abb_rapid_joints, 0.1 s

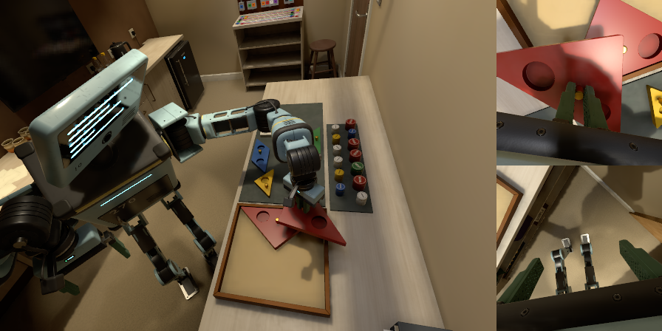R joints 154 35 -88 109 122 -99 78, 413 -128 274, 0 0 -100, 0 -100 0, 110. L joints 125 58 -82 88 91 -100 -56, 554 392 119, -1 0 -100, -100 -6 1, 13. Torso joints 329. Base. Camera 850 71 767, -62 35 -70, 62 76 -17
T_ROB_R: MoveAbsJ [154.1,34.6,-88.3,109.2,121.6,-99.5,77.8], vmax, fine, tool0;
T_ROB_R: g_MoveTo 110.0;
T_ROB_L: MoveAbsJ [124.8,57.8,-82.4,87.9,91.2,-100.3,-56.5], vmax, fine, tool0;
T_ROB_L: g_MoveTo 13.2;
Set_torso [329.4];
Set_base [0.0,0.0,0.0];

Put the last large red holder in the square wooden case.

T_ROB_R: MoveAbsJ [154.0,34.7,-88.3,109.3,121.6,-99.3,77.8], vmax, fine, tool0;
T_ROB_L: MoveAbsJ [125.0,49.8,-82.9,81.3,90.3,-99.5,-67.9], vmax, fine, tool0;
T_ROB_L: g_MoveTo 0.0;
Set_torso [330.3];
Set_base [-0.1,0.1,0.0];
